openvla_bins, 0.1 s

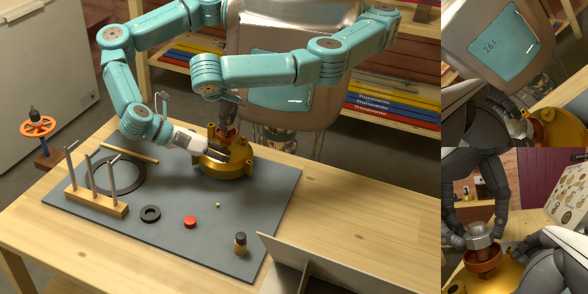R -14 5 1105, 55 21 81, 72 38 -58, 65, tips 18 6 124, 21 86 125, 6 88 124. L 16 -64 1086, -2 77 64, -34 60 -73, 33, tips 17 -23 125, 22 -71 125, 4 -70 126. Base. Camera 792, 1 -77 -64

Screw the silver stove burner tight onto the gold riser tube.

128 128 128 128 128 128 170 128 128 128 128 128 128 128 128 128 128 128 128 128 128 128 48 128 130 129 128 127 128 128 127 128 128 128 128
